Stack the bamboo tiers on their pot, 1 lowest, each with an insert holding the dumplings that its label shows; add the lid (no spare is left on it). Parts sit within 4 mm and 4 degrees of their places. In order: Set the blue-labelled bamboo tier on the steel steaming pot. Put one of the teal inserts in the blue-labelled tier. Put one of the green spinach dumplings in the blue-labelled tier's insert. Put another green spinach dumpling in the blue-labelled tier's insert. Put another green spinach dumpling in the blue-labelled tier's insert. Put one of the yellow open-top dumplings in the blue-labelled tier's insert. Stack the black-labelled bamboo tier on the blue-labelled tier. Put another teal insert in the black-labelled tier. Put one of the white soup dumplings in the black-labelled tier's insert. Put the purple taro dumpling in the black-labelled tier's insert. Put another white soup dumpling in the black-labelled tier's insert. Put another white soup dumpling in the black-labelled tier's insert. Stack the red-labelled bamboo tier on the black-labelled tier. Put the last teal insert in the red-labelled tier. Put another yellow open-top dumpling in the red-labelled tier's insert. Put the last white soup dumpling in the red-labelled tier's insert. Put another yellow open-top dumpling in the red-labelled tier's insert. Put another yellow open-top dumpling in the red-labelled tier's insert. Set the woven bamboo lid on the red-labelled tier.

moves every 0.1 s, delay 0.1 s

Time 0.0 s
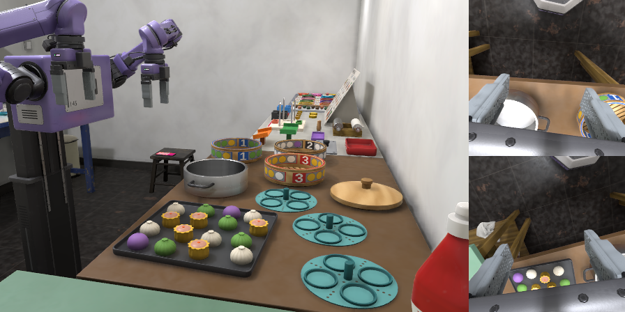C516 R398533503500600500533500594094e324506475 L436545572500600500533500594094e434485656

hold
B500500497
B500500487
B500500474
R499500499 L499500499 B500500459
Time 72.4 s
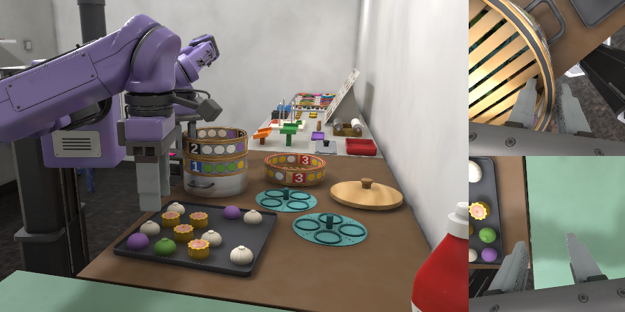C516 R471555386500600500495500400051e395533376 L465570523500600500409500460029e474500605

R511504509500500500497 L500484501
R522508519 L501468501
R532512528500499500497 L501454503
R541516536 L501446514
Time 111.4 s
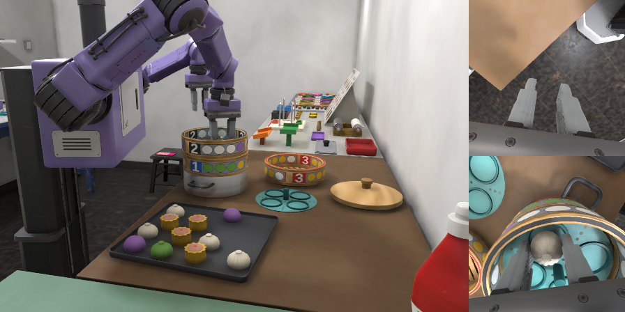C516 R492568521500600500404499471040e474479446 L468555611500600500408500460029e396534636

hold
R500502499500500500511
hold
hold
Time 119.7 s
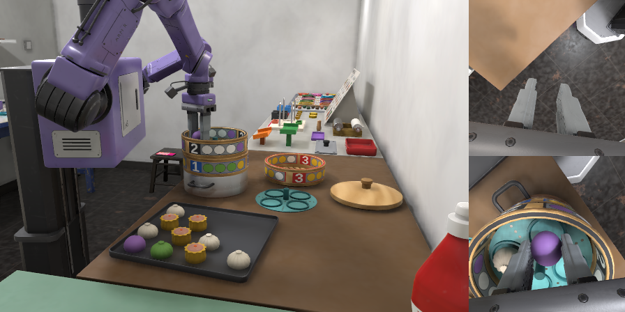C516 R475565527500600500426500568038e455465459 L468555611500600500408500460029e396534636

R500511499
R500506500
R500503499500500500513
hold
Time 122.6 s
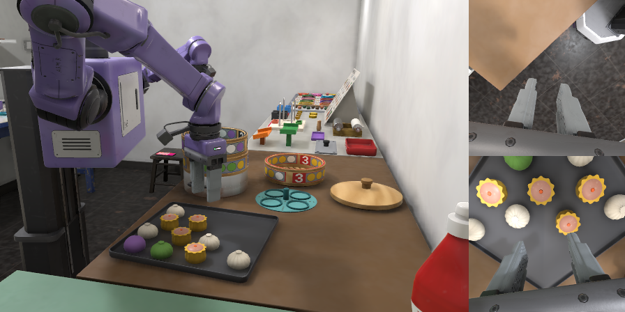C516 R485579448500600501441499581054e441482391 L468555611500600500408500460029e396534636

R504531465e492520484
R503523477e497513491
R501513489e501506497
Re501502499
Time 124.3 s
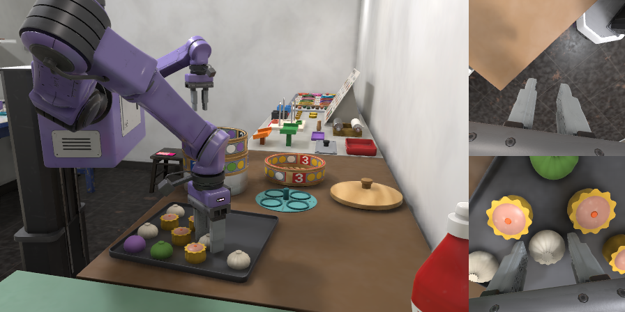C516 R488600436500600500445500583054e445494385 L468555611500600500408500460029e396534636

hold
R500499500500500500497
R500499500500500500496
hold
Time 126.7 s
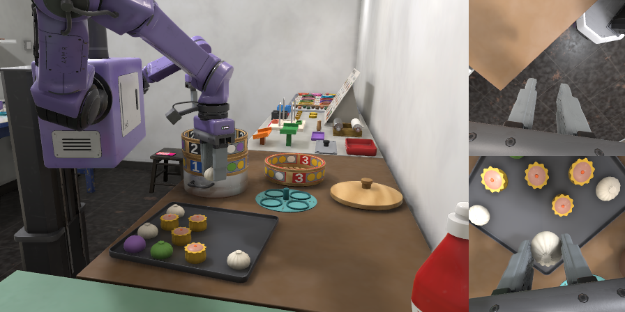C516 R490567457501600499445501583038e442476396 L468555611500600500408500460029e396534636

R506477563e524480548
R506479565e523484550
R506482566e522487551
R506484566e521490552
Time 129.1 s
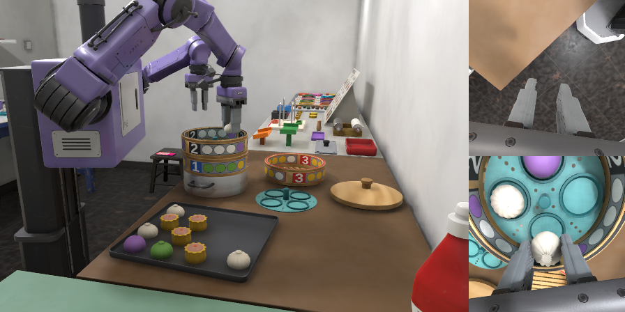C516 R498561538500600500447500585038e466475466 L468555611500600500408500460029e396534636

R500524500
R500517500
R500511499
R500506499
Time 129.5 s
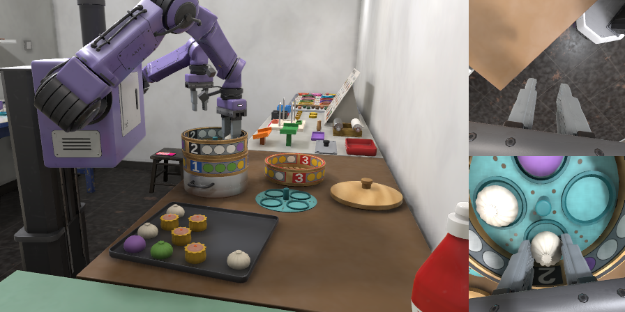C516 R498569538500600500447500585038e468478468 L468555611500600500408500460029e396534636

R500503499500500500513
hold
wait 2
R500499500
R500493500
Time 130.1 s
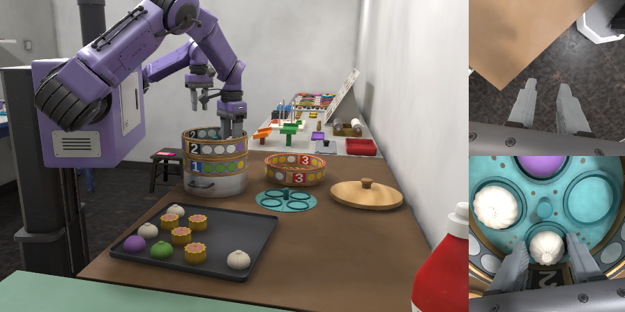C516 R499570538500600500447500585051e468478468 L468555611500600500408500460029e396534636

R500485500
R500471498
R500461493500501500503
R501457481500503500500e491482475
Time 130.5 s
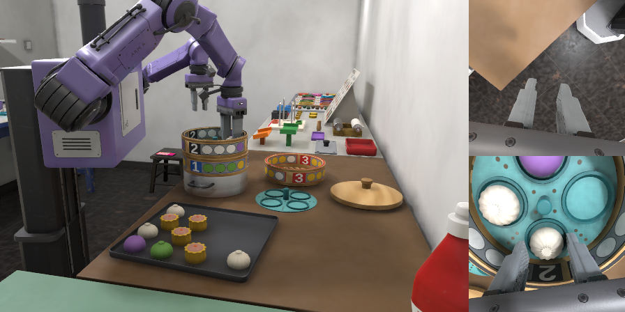C516 R498566538500600500446500584051e467477467 L468555611500600500408500460029e396534636

R501463467500505500500
R502475451500508501500
R503486439500509501500
R504497433500510501500
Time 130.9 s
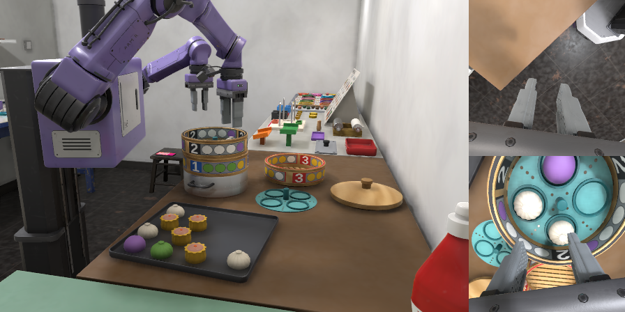C516 R499553529501600500451500587054e463470457 L468555611500600500408500460029e396534636

R503505431500510500500e488489448
R503511432499510500500e489493450
R503514432499510500500e489497452
R503517432499510500500e488499455
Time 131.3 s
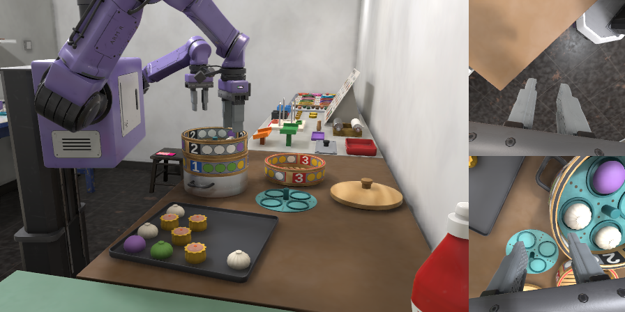C516 R500553506500600501461499592054e459465439 L468555611500600500408500460029e396534636

R503519433499511500500e487502456
R503521433499510501500e487504459
R503523434499510501500e487507460
R503524434500510500500
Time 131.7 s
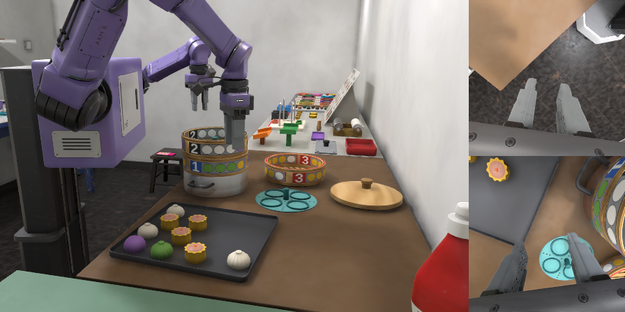C516 R501559483500600501473499596054e454466424 L468555611500600500408500460029e396534636

R503525435499510500500
R503526435499510500500
R503527436499510500500e489513467
R503529436499509500500e489516467
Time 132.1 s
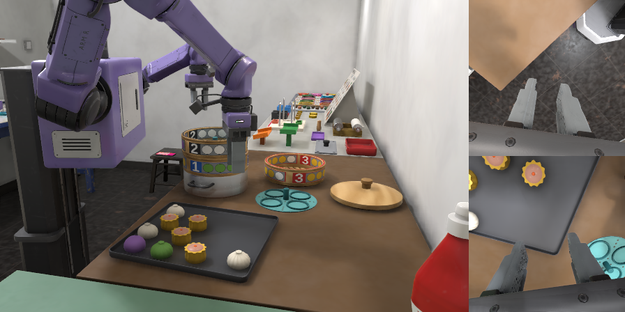C516 R502567461500600501484499599054e449469411 L468555611500600500408500460029e396534636

R503530437499509500500e489518468
R503531437499509500500e490518472
R503532438499509500500e491518474
R503532442499509500500e494518478
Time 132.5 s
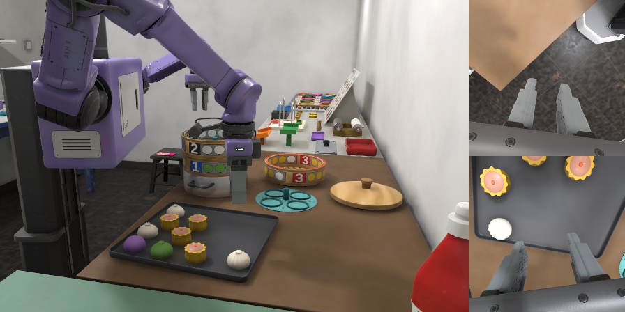C516 R503577440500600501495499600054e445475400 L468555611500600500408500460029e396535636

R502532448499508500500e497517481
R502527461499506500500
R501521474499504500500
R501512487
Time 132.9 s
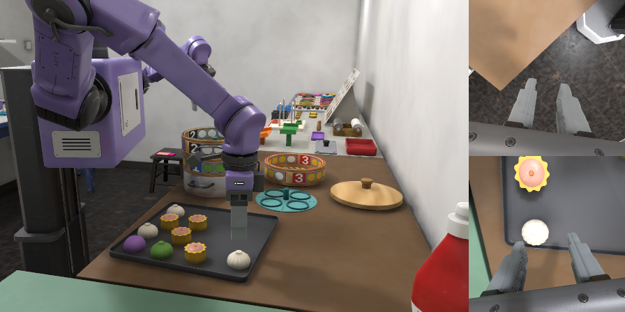C516 R503587422500600501504499600054e444481393 L468555611500600500408500460029e396534636

R500505495
hold
hold
hold
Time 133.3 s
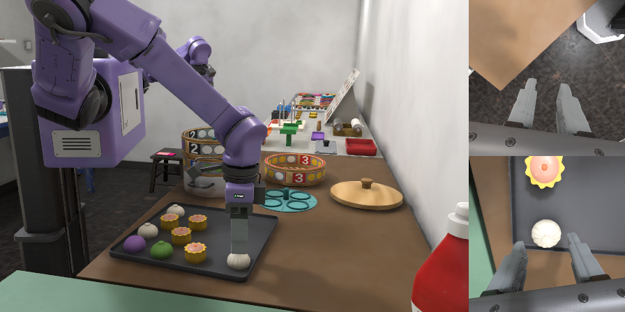C516 R504590419500600500506500600054e445482392 L468555611500600500408500460029e396534636

R500510500
R499520500
R499526500
R500525499e512511499
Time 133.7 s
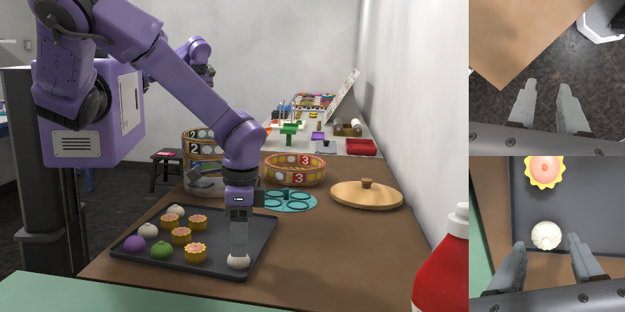C516 R503593419500600500506500600054e446483392 L468555611500600500408500460029e396534636

R500518500e509510498
R500511500
R500504500
R500502500
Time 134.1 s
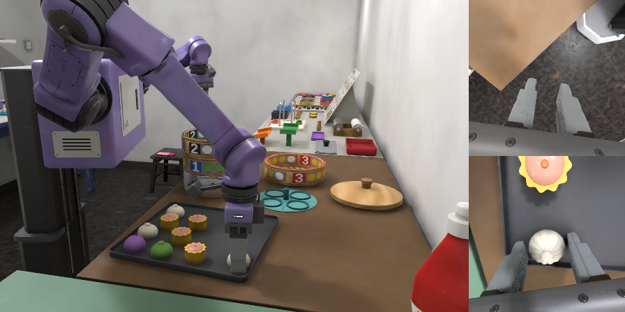C516 R503600419500600500506500600054e450486392 L468555611500600500408500460029e396534636

hold
R500500500500500500497
R500500500500500500496
hold
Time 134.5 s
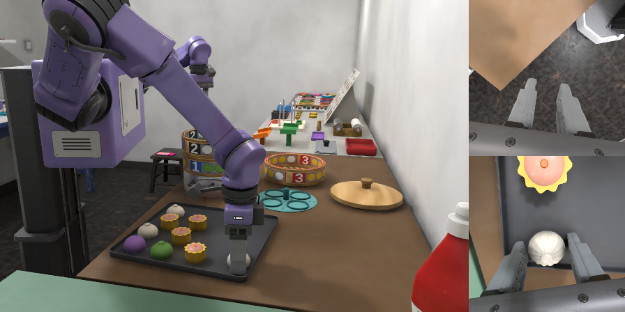C516 R503601419500600500506500600054e450486392 L468555611500600500408500460029e396534636

R500500500500500500497
hold
R500499500500500500497
hold
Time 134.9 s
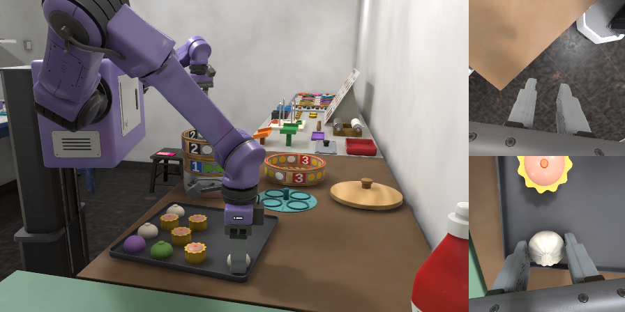C516 R503601419500600500506500600047e450486392 L468555611500600500408500460029e396534636

hold
R500499500500500500497
R500493500
R500484500
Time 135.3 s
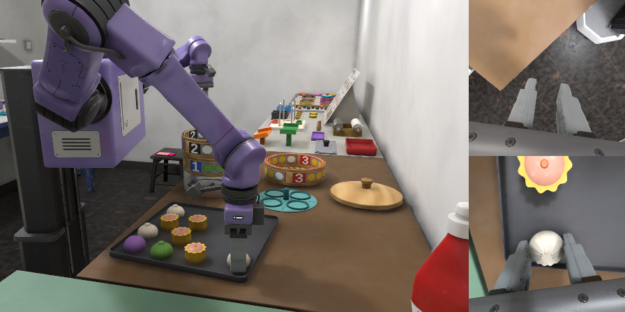C516 R503601419500600500506500600043e450486392 L468555611500600500408500460029e396534636

R500470500
R499458503500499500500e476484500
R497451514500495500500e475482503
R494451527500490500497e479482506
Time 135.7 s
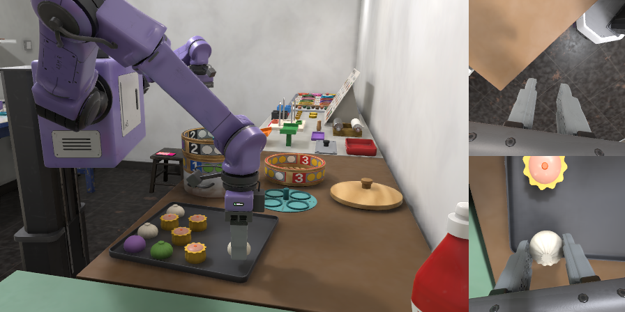C516 R503592419500600500506500600041e445482392 L468555611500600500408500460029e396534636

R492454541500484500496e487482511
R491459551500480500509e494483514
R490463558500478500497e501484516
R489467561500477501500e506486518
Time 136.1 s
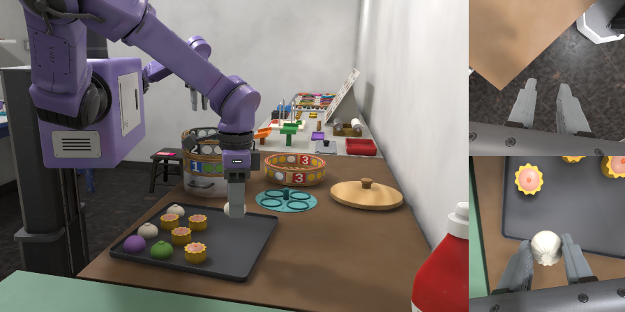C516 R501576430501600500490500600039e439476395 L468555611500600500408500460029e396534636

R489470562500476501500e510487520
R488473563501476501500e513488523
R488476563501476500500e515488525
R488477564501476500500e517489527
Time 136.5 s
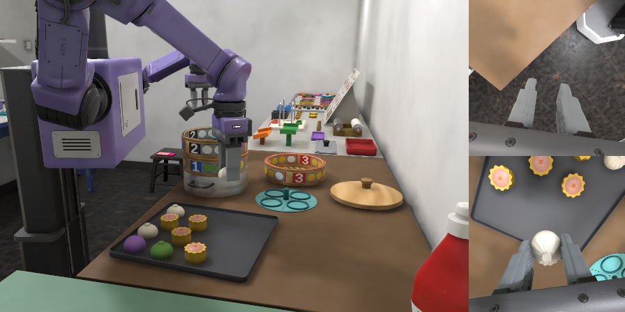C516 R498565451500600499463501593037e442471402 L468555611500600500408500460029e396534636

R488480563501476500500e519491529
R489481564501476500500e520492532
R489483563501476501500e520494534
R489485564501476501500e521495536
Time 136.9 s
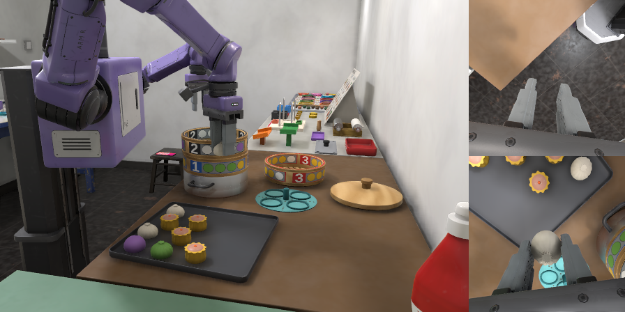C516 R494558472501600499439501579037e448467412 L468555611500600500408500460029e396534636

R489487564501476501500e521497538
R489488564501476500500e521499539
R489490564501476500500
R488492564501476500500
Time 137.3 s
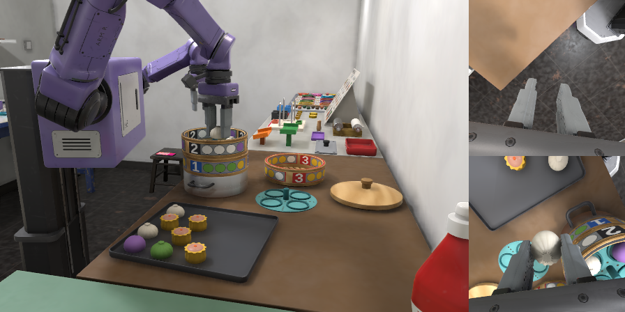C516 R490553494500600499419501559037e455465425 L468555611500600500408500460029e396534636

R488494564501475500500
R488496564501475500500
R489499564502476500500e518513547
R489503563502476501500e518517548
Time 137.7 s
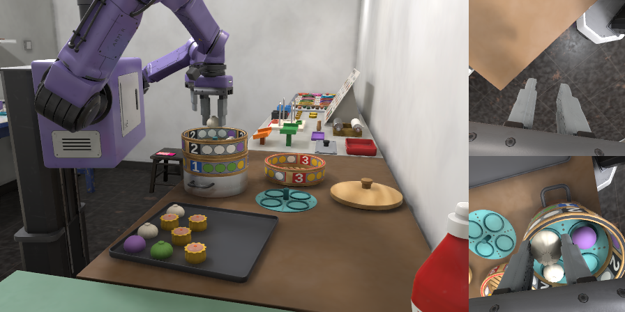C516 R486550515501600499406501533037e460466441 L468555611500600500408500460029e396534636

R490507560501477501500e516519547
R490509555501479500500e512520546
R492509544501484500500
R494508532501489500500
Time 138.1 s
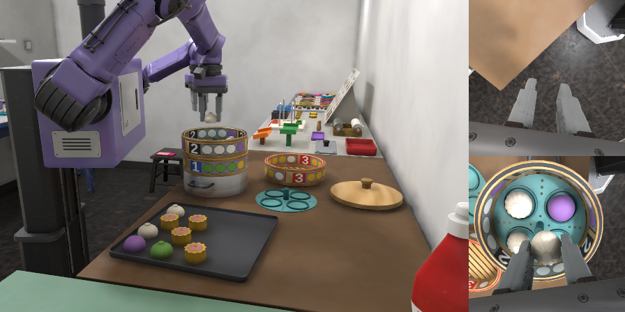C516 R483552536500600499400500507037e466472458 L468555611500600500408500460029e396534636

R497505517501494500500
hold
hold
hold
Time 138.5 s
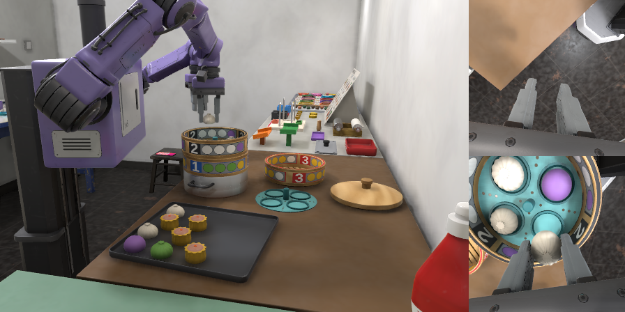C516 R481554544500600499400500497037e467476465 L468555611500600500408500460029e396534636

R500500500501500500500
hold
hold
R500511500
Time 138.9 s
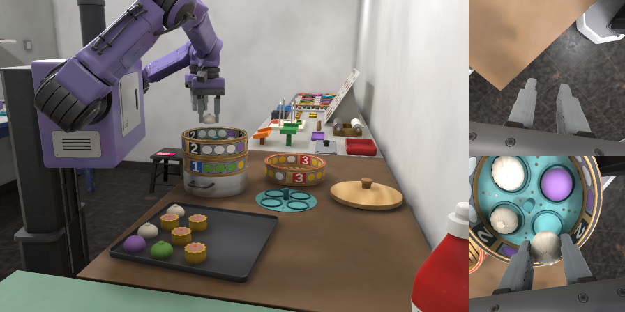C516 R481554544500600500400500497037e467476464 L468555611500600500408500460029e396534636

R500521501
R499531501
R500531501
R500529500
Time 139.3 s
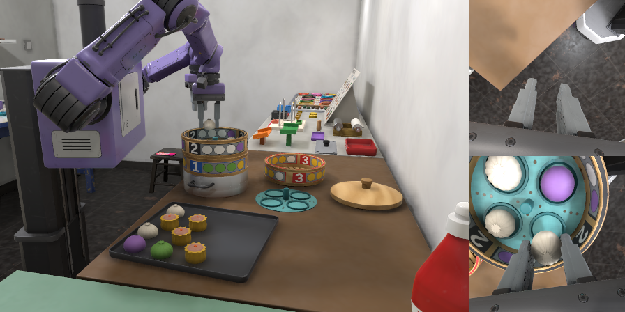C516 R481559544500600500400500496037e468477466 L468555611500600500408500460029e396534636

R500524500
R500517499
R500511499
R500506500
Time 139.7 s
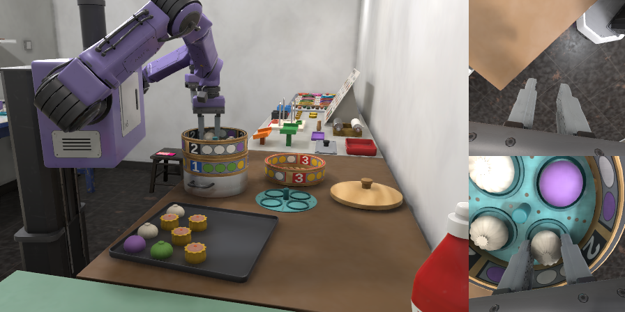C516 R481568544500600500400500496037e469480468 L468555611500600500408500460029e396534636

R500503500500500500513
hold
hold
hold
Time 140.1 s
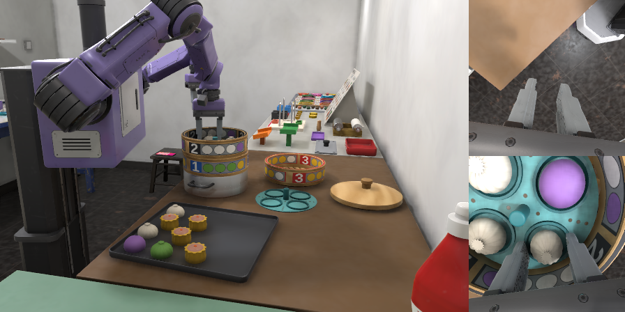C516 R481570544500600500400500497050e470481468 L468555611500600500408500460029e396534636

R500499500 L501500499
R500493500e501500497 L506502498500498500500
R500485499 L513504495500495500500
R500471497 L526508490500490500500
R500459494 L538512484500486500500
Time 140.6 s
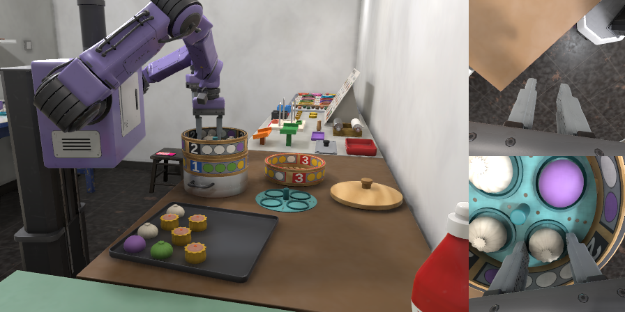C516 R481568544500600500400500496050e470480468 L470556610500600500409500458029e398534637

R499452482 L550516480500482500500
R498453469e491478463 L556518478500480500500
R497461453e492479450 L559519477500478500500
R496469443e491482442 L560519475500478499500
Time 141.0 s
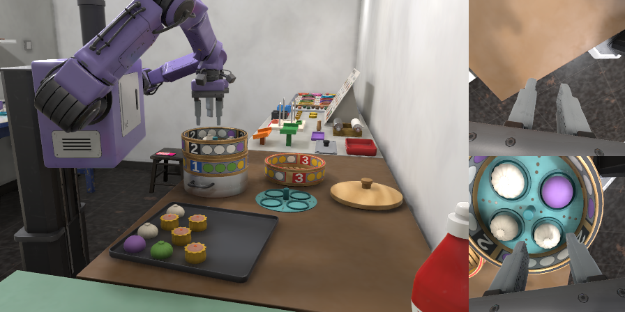C516 R481553540500600501400500497050e467474460 L485561604499600500419499442029e413530640

R496478436e489486438 L560519475500477499500
R496485433e487491436 L560520475500478499500
R496491432e486497435 L560520476500478499500
R496494432e484502435 L560520476500478499500
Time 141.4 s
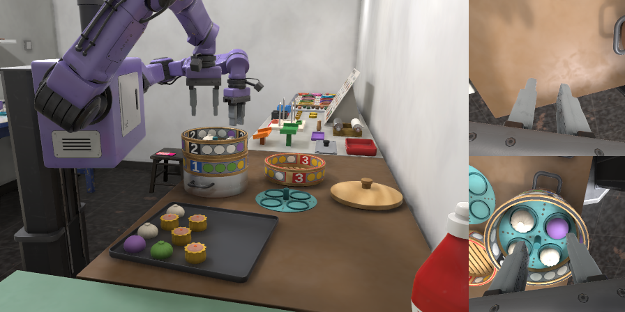C516 R480544520500600501400500497050e463468439 L505567596499600500437499423029e433519638

R496497432e481507436 L560520476500478498500
R496499432e478512436 L560520476500478498500
R495501431e475517437 L560520476500478498500
R495503431e472523437 L560519476499478499500
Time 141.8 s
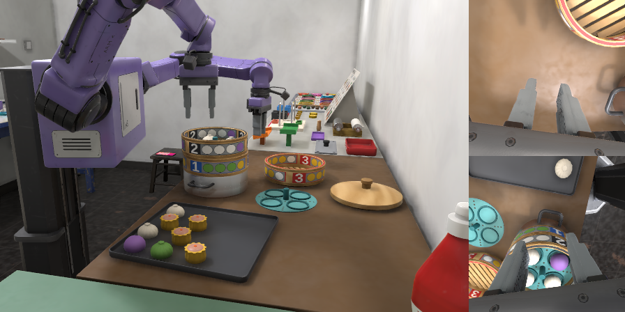C516 R478543497500600501400500497050e456470417 L525574588499600501459500409029e453514629

R496504432e469529439 L557519477499479499500
R496505432e468537441 L551517479499481499500
R496506432e469550442 L540513484500485499500
R495506432e470562445 L527509489500490499500
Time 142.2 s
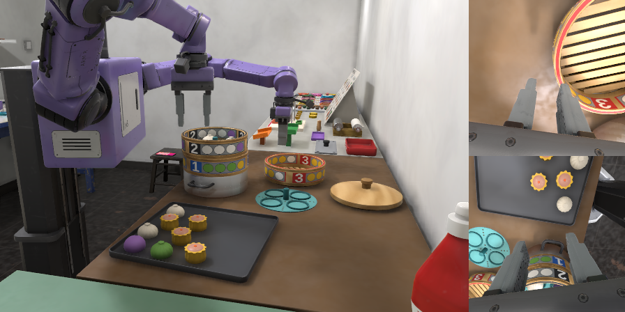C516 R477544473500600501400500497050e446480395 L545581580499600500483500402029e470515616

R495508432e468570451 L515505494500494499500
R495508433e465574459
R495509433e463577469
R495509433
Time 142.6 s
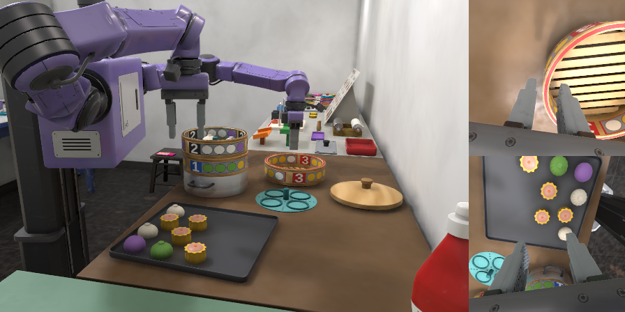C516 R475546450500600502400500497050e434503377 L552583577499600500492500400029e476517609

R496510433
R497510433
R497511433e457550501
R497511432e455531505
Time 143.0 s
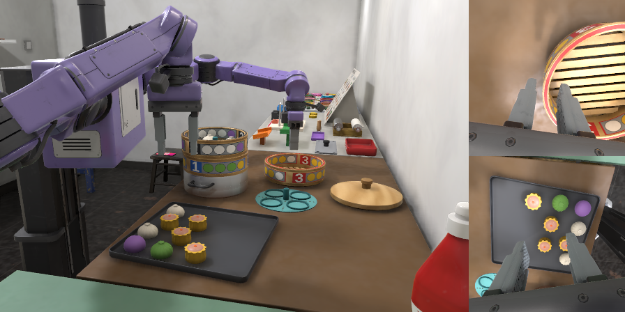C516 R473549428500600502400500497050e421529371 L552583577500600500492500400029e475517610

R496511432498500500500e452519506
R495510433e456511507
R495510437e466507508
R496509443e474503507
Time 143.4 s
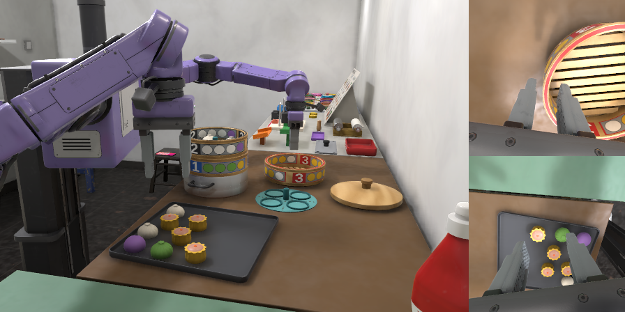C516 R472552405501600501400501496050e405538374 L552583577500600500492500400029e475517610

R497508455e481501505
R498506467e487499503
R499503482
R500501492
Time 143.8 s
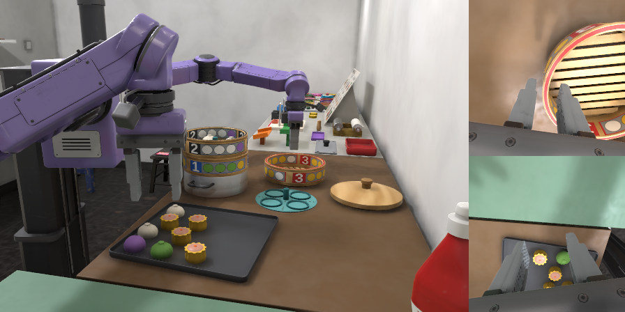C516 R471555388501600501400501496050e398539376 L552583577500600500492500400029e475517610

hold
hold
hold
L499512500
L499524500
